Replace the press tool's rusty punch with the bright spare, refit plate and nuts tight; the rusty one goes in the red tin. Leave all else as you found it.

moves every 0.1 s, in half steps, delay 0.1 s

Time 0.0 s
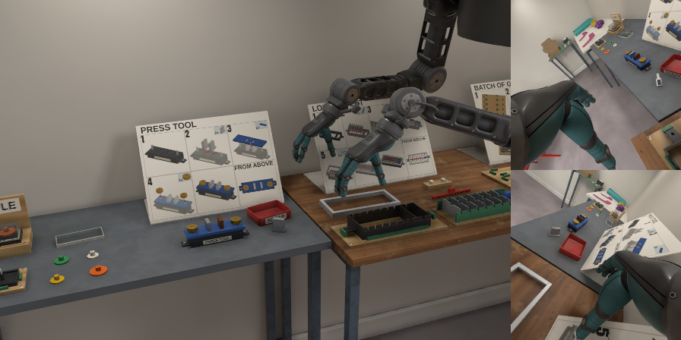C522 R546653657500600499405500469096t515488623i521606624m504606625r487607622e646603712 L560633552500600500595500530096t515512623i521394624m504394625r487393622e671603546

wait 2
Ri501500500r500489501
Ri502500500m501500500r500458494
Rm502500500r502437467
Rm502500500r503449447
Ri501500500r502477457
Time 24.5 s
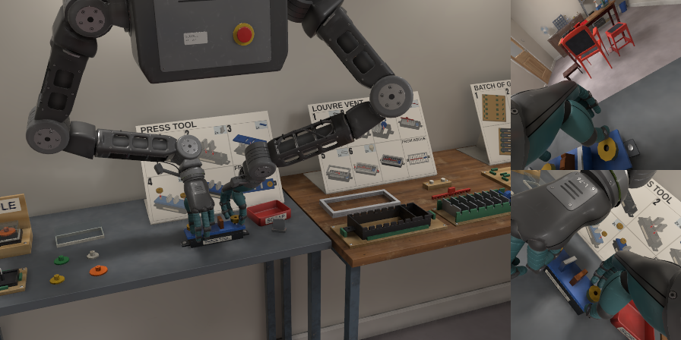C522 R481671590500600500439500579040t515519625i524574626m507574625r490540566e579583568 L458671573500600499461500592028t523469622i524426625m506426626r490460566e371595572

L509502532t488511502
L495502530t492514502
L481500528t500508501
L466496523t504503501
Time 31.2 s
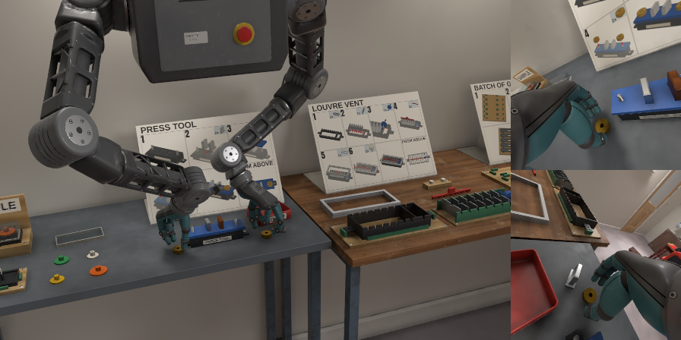C522 R501673585500600500586500448059t514510624i524584625m506585625r490541560e537586647 L443673570500600500569500427038t515480624i523426625m506427625r490459560e404576496

R414470502500552500500r500499505 L482452505500566500500r500501505e389474502
R393486502500564500500 L475468507500580500500e368476521
R389496502499568502500 L474482509500588500500e365478541
R399504501499562502500 L476494512500590500500r500500501e368478557
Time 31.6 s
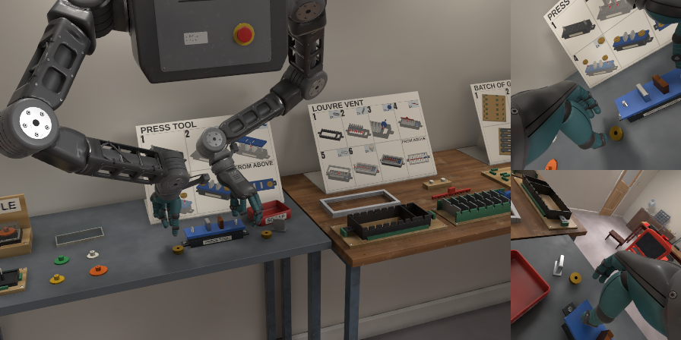C522 R482668585501600500560500420064t514507624i524586625m506586625r490541565e535589645 L439664571500600500527500404038t515480624i523427625m506427625r490460565e379571499

R416510500499552502500 L476498512500590500500
R446520501502532501500 L476500510501590498500
R475530501502516501500 L477502508501590498500
R492530500 L477502508499586498500
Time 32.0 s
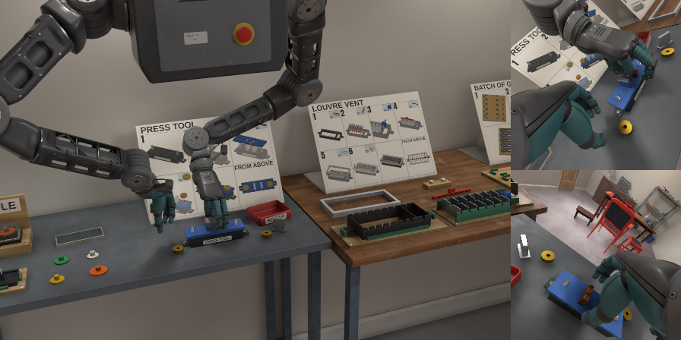C522 R467671585501600500532500405064t514507624i524586625m506586625r490541566e531592641 L435664573500600500463500407038t515480624i523427625m506427625r490460566e355566514

R500524500499502502500 L479502508498580499500
R500516500 L479500508498572499500e445480582
R502508501 L481500507498564499500e459484569
L484502506499560498500e468488566
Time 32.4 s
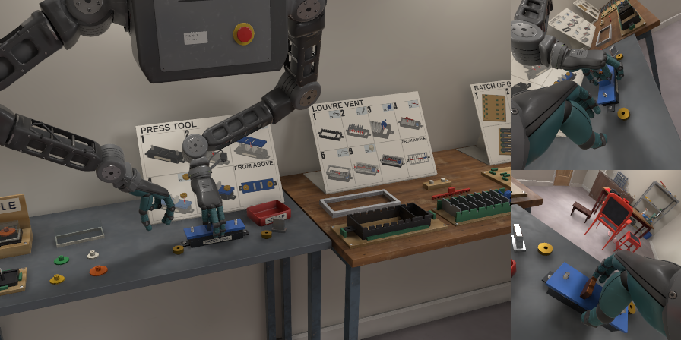C522 R467675586500600500531500405064t514507624i524586625m506586625r490541566e531593640 L430664574499600500419500441038t515480624i523427625m506427625r490460566e343562531

L486502506501548498500e477492556
L490500505500534500500e485494544
L496500501498520499500e492498527
hold
